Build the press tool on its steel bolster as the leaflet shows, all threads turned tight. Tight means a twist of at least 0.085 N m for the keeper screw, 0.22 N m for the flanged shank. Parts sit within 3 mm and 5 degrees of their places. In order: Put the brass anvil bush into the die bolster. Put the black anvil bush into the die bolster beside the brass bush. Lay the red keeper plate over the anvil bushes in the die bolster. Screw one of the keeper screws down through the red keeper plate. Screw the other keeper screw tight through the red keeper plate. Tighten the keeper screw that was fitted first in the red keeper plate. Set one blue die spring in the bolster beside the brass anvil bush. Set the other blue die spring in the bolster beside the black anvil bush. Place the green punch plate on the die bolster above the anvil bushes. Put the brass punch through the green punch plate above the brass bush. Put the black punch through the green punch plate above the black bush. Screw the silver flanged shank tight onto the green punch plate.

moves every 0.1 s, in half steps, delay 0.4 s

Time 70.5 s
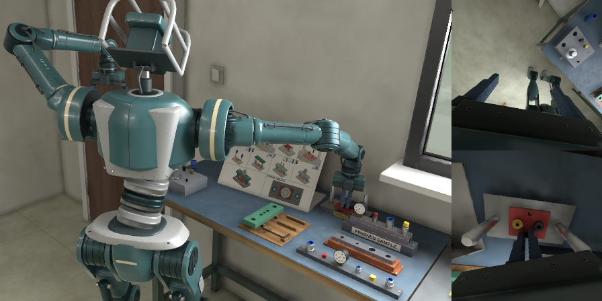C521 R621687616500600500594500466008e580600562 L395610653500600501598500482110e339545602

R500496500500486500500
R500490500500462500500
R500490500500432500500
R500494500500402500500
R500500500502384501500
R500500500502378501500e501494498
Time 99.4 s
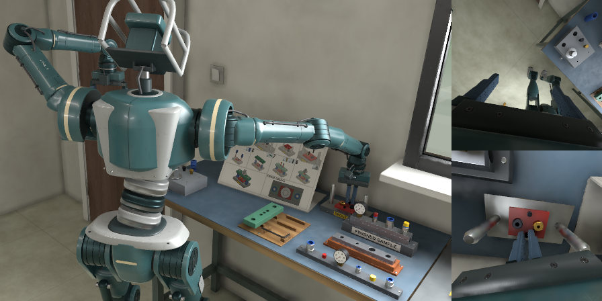C521 R628687624499600500410499544008e576604578 L395610653500600501598500482110e339546602

R501504498498622499500
R501504498498624499500
R501504498498624499500
R501504498498624499500e499506493
R500504500498622499500
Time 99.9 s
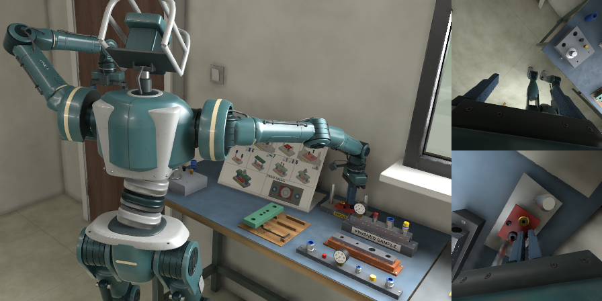C521 R628687624499600500487500599008e576604578 L395610653500600501598500482110e339546602

R500504500498622499500
R500504500498624499500
R500504500500624500500
R500504500501614498500
R500504500500574500500
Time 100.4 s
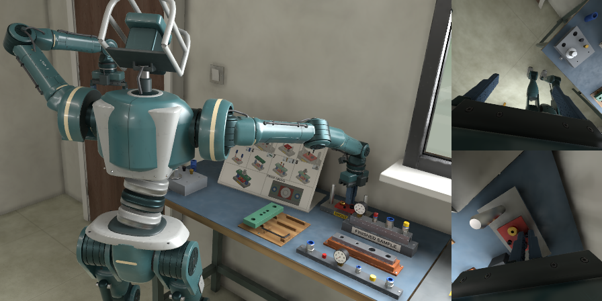C521 R628687623500600500588500547008e576604577 L395610653500600501598500482110e339545602

R500504500500530500500
hold
hold
R500504500500500500510
R500504500498500499505
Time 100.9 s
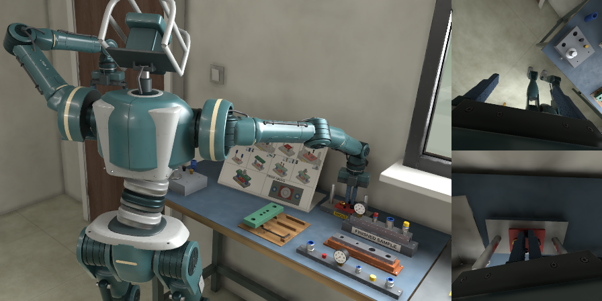C521 R628687624500600500589500454008e576604577 L395610653500600501598500482110e339545602

hold
R498500499500500500500
R499498497500496500500
R501494498500476500500
R500488500500450500500
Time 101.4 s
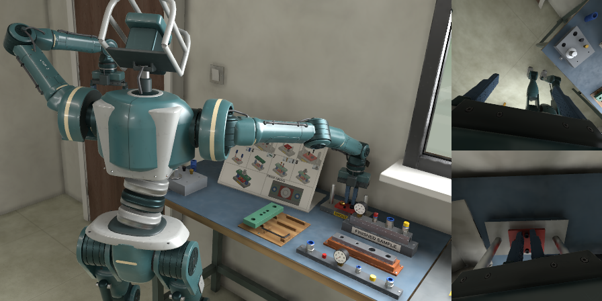C521 R628687624500600500588500452013e576604577 L395610653500600501598500482110e339546602

R500490500502418501500
R500496500502392501500
R500500500499380502500
R500500500499378502500e496496505
R500500500500376500500
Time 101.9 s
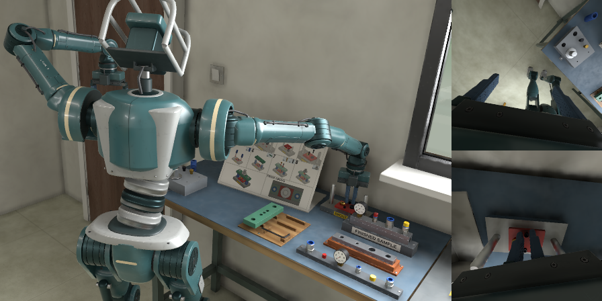C521 R628686623500600500595500468013e577603576 L395610653500600501598500482110e339545602

R502500501500376500500
R502502501500378500500
R501502503502378501500
R500500500502378501500
R500500500500378500500
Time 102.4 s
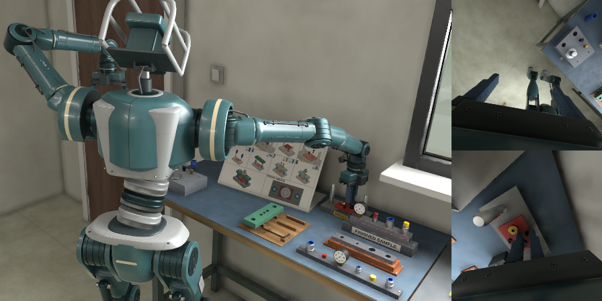C521 R628685623500600500575500566013e577603576 L395610653500600501598500482110e339546602

R502500501500378500500
R502500501500376500500
R500500500502376501500
R500500500502378501500
R502500501500378500500
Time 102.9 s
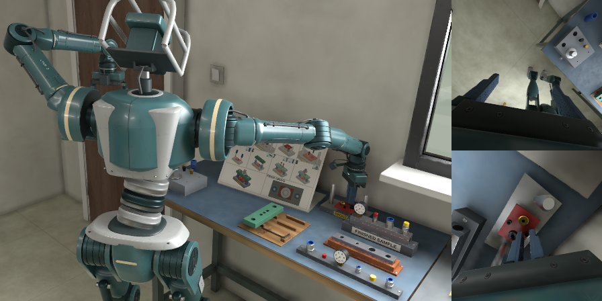C521 R628686624500600500475500597013e577604576 L395610653500600501598500482110e339546602

R502500501500378500500
R501500503500378500500e499500506
R500500500500378500500
R502500501500376500500
R502500501499376502500
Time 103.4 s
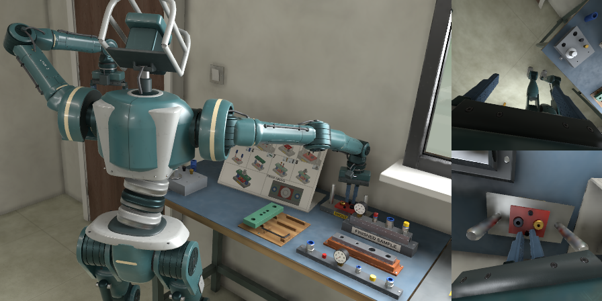C521 R628686624500600500402500521013e577606575 L395610653500600501598500482110e339546602

R502500501499378502500
R501500503502378501500
R499500502502378501500
R499502502502380501500
R500504500500400500500
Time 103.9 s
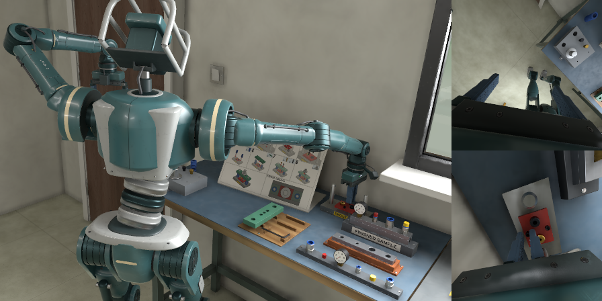C521 R629686624500600500430500429013e576606576 L395610653500600501598500482110e339546602

R500508500500426500500
R496506498500460500500
R495502496
R497500496
hold
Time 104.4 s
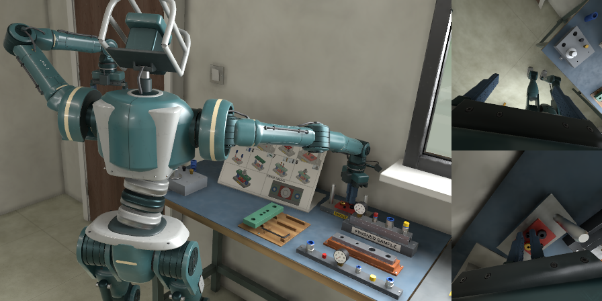C521 R629686624500600500536500407013e576607576 L395610653500600501598500482110e339546602

hold
R500500500500500500495
hold
hold
R500500500500500500497
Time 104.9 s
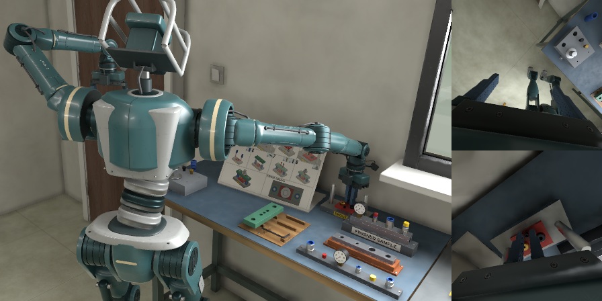C521 R628687624500600500552500415013e577607575 L395610653500600501598500482110e339546602

hold
R500500500500500500497
R500500500500526500500e500494504
R500500500500574500500
R500500500500610500500
R500500500500622500500
R500500500498622499500
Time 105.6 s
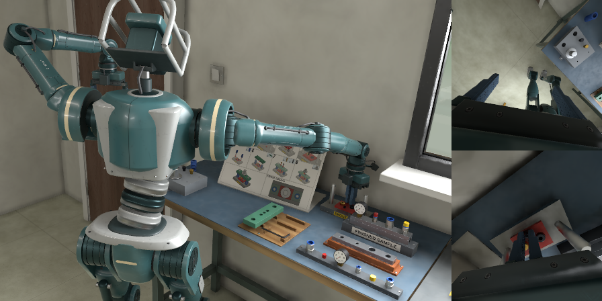C521 R628687623500600500552500415009e577607574 L395610653500600501598500482110e339546602

R500500500498622499500
R500500500500624500500
R500500500500624500500
R500500500500624500500
R500500500498624499500e498490504
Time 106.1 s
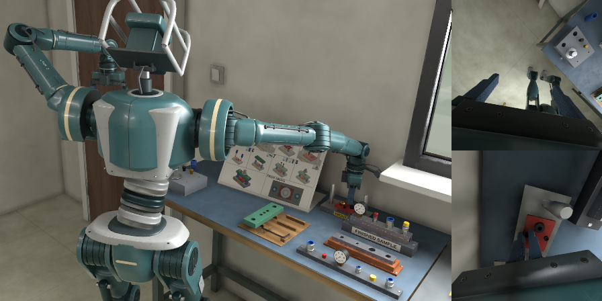C521 R628687623500600500466500406009e577607575 L395610653500600501598500482110e339546602

R500500500498624499500
R500500500498622499500
R500500500499622497500
R500500500499624497500
R500500500500624500500
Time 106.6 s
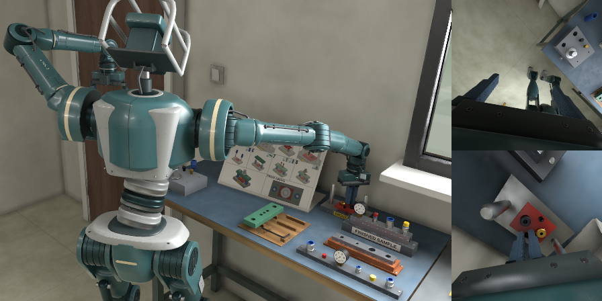C521 R628687624500600500401500489009e576606576 L395610653500600501598500482110e339546602

R500500500500622500500
R500500500498622499500
R500500500498624499500
R500500500498624499500
R500500500501624498500
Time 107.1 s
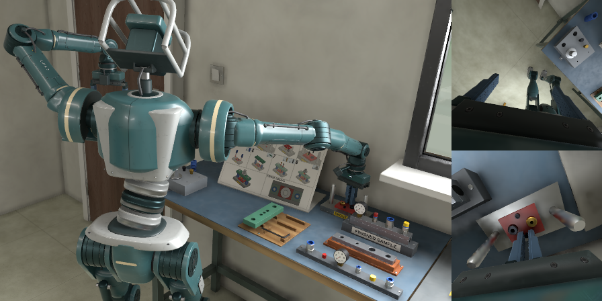C521 R628687624500600500446500584009e577605576 L395610653500600501598500482110e340546602

R500500500499624497500e498488504
R500500500498624499500
R500500500500622500500
R500500500500622500500
R500500500500624500500
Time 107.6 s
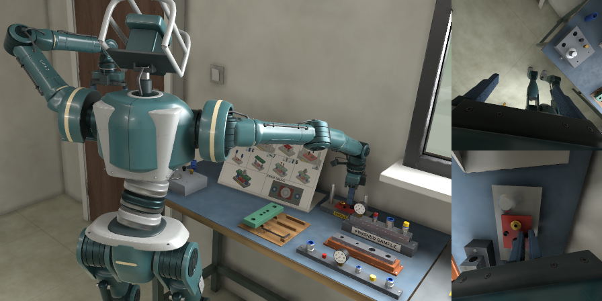C521 R628687623500600500552500586009e577605576 L395610653500600501598500482110e339546602

R500500500500624500500
R500500500500596500500
R500500500500550500500
hold
hold
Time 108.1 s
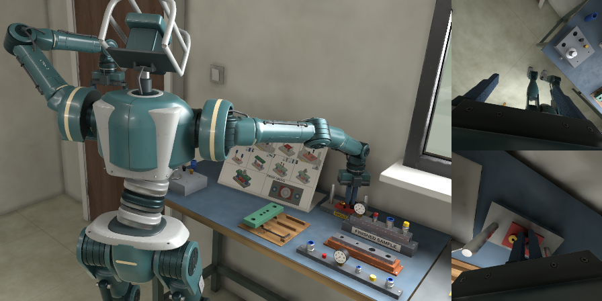C521 R628687623500600500600500491009e576604577 L395610653500600501598500482110e339546602

hold
R500500500500498500505
hold
hold
hold
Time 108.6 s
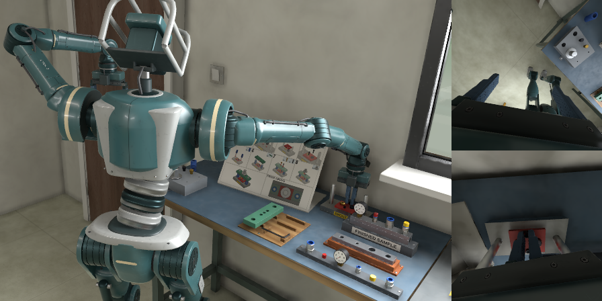C521 R628687624500600500586500449009e576604577 L395610653500600501598500482110e339546602

R500496500500488500500
R500492500500464500500
R500490500500432500500
R500494500500402500500
R500500500500384500500
R500502500500378500500
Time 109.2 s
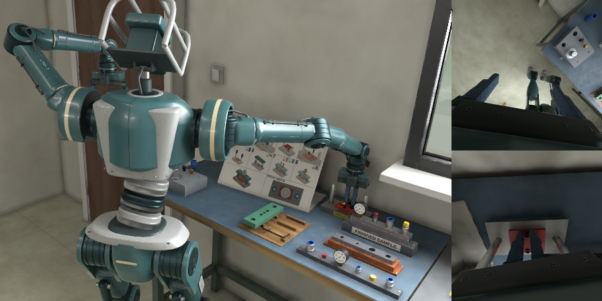C521 R628687624500600500588500453014e576603577 L395610653500600501598500482110e339546602

R501500498500378500500
R500500500500378500500
R500500500500376500500e500500504
R502500501499376502500
R502500501502378501500
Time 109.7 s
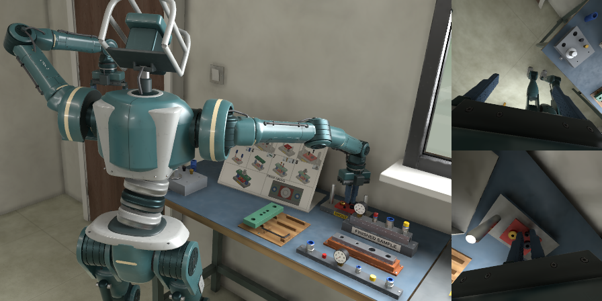C521 R628686624500600500593500536014e577604576 L395610653500600501598500482110e339546602

R499502502502378501500
R502500501500376500500
R502500501500376500500
R500500500500376500500
R500500500500376500500
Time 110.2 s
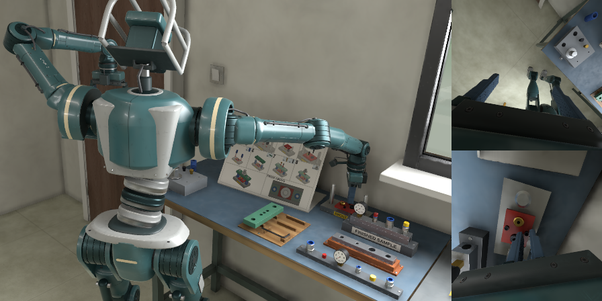C521 R628686624500600500510500600014e576604576 L395610653500600501598500482110e339545603

R500500500500376500500
R502500501499378502500
R502500501501378503500
R501500503502376501500
R500500500500376500500
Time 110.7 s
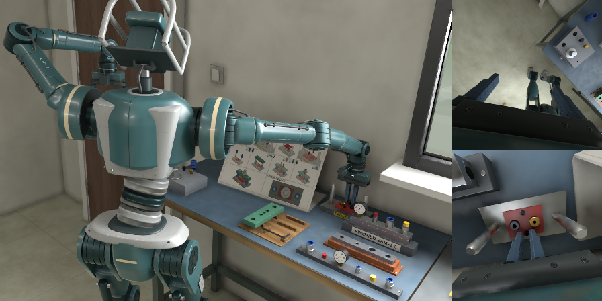C521 R628686624500600500415500552014e576605576 L395610653500600501598500482110e339545603

R500500500500376500500e502496501
R499500502502378501500
R500500500502378501500
R501500498500376500500
R501500498500376500500
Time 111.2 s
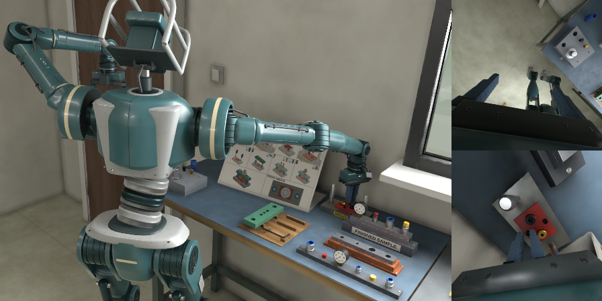C521 R629686624500600500415500447014e576606576 L395610653500600501598500482110e339545602

R500502500499390502500
R500508500499412502500
R497510501500444500500
R496506498500474500500
R497500496
